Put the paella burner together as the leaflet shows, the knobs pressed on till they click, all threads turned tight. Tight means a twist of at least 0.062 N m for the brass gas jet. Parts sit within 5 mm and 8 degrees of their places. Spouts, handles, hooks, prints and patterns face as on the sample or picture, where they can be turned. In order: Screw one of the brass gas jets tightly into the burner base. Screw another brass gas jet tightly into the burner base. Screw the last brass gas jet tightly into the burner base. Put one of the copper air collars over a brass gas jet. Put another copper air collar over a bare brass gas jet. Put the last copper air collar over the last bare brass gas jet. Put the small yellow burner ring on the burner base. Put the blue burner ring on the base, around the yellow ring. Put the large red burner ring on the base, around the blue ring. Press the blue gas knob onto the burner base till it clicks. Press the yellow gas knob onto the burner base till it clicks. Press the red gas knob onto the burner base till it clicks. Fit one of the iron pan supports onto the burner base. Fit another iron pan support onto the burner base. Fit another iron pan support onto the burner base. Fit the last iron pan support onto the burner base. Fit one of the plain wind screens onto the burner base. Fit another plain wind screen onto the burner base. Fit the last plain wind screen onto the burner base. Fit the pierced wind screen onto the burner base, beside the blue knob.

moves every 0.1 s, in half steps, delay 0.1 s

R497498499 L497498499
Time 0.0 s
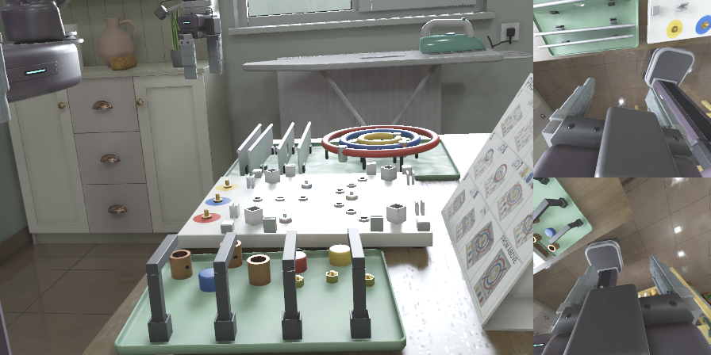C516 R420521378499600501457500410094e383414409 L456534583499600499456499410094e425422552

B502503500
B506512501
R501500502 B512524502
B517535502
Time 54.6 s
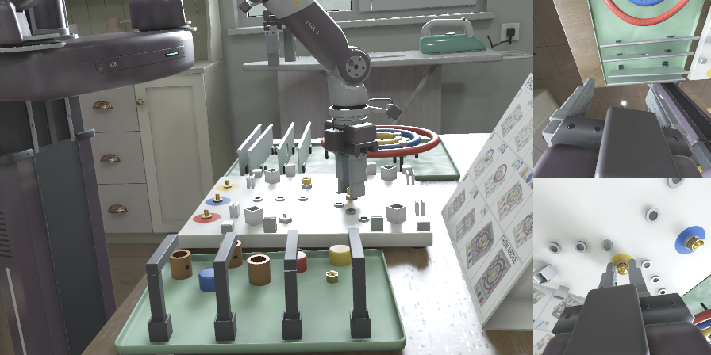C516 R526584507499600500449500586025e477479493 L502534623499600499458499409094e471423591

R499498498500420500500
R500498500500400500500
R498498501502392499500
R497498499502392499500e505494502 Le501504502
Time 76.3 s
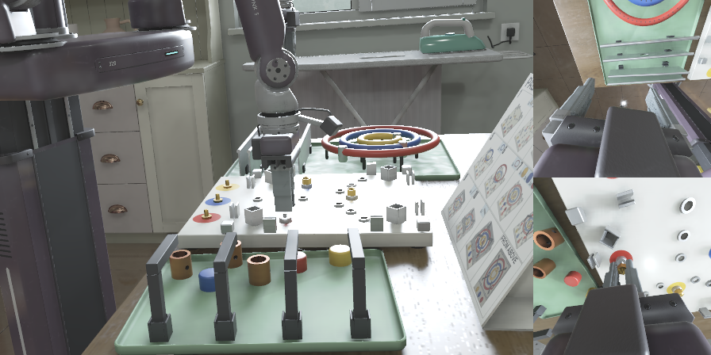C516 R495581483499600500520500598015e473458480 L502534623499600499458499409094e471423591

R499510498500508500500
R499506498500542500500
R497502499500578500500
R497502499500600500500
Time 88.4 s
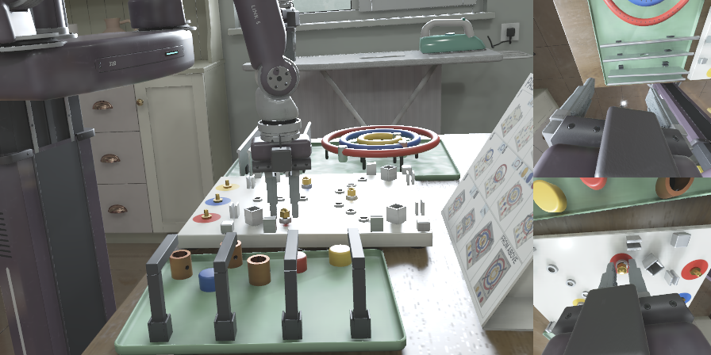C516 R495583483499600500402499481024e473460480 L502534623499600499458499409094e471423591

R497500499500392500500
R497498499500390500500
R497498499500392500500
R497498499500392500500
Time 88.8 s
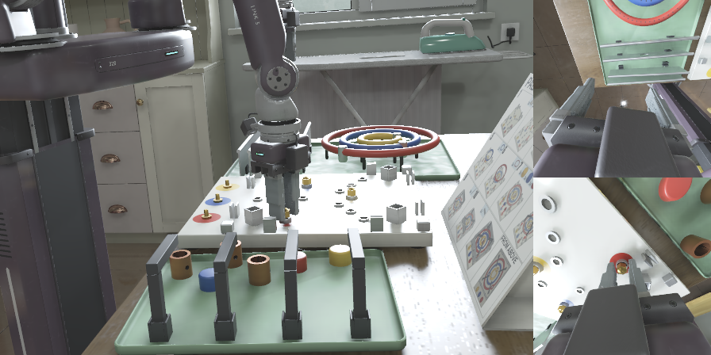C516 R494583483499600500447499415024e473460480 L502534623499600499458499409094e471423591

R500498500500390500500
R500498500502390499500
R497500499502390499500
R497500499500392500500
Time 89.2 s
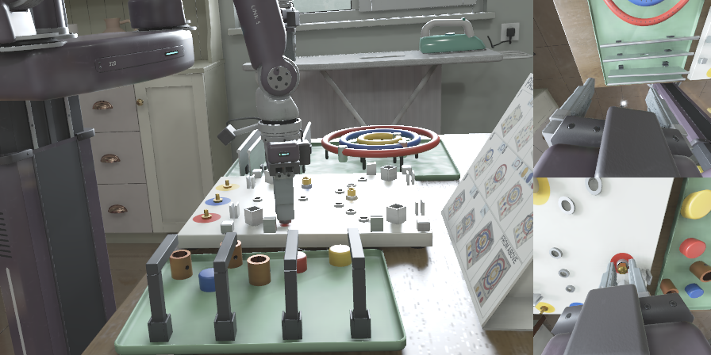C516 R495583483499600500528501404024e473460480 L502534623499600499458499409094e471423591

R499498498499392498500
R499498498499392498500
R497498499500390500500
R497498499500390500500
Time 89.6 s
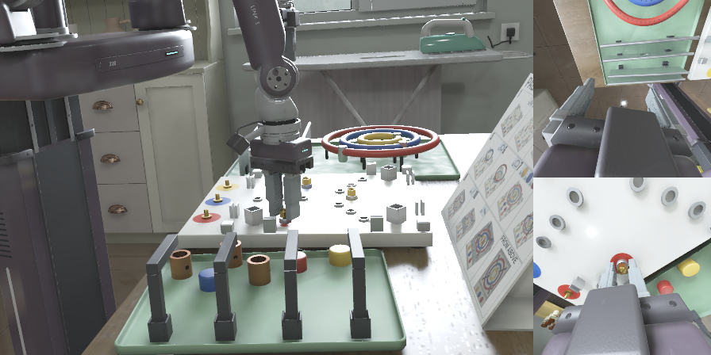C516 R495584483499600500589501455024e472460480 L502534623499600499458499409094e471423591

R497498499500390500500
R497498499500392500500
R498498501502392499500
R497498499502398499500
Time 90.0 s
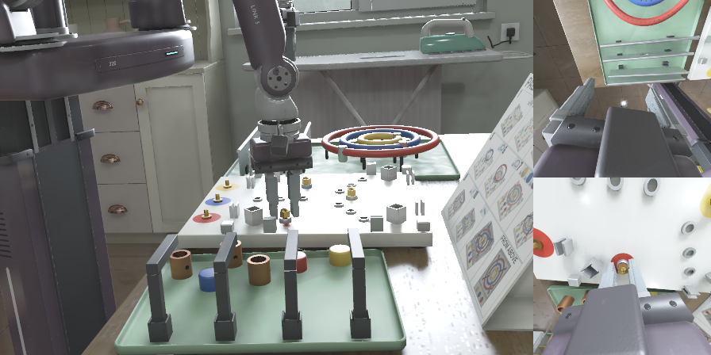C516 R495583483499600500593501536024e472460480 L502534623499600499458499409094e471423591

R499500498500412500500
R499500498500448500500
hold
hold
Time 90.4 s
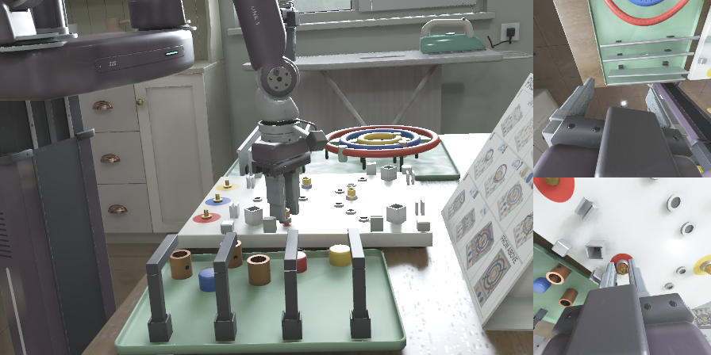C516 R495584483499600500563501577024e472460480 L502534623499600499458499409094e471423591

hold
R497498499500500500489
hold
hold
